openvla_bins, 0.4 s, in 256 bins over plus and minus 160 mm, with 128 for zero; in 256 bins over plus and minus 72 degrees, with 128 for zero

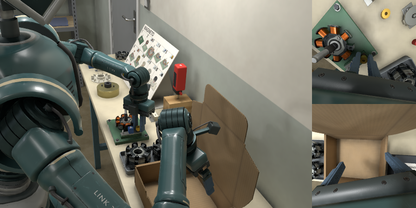R 100 188 837, 28 71 64, 56 42 -71, 110. L -65 88 1215, -2 87 49, 85 28 -45, 20. Base. Camera 720, 3 -87 -49

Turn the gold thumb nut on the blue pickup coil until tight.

128 128 128 128 128 128 255 130 129 127 127 181 159 34 128 128 128
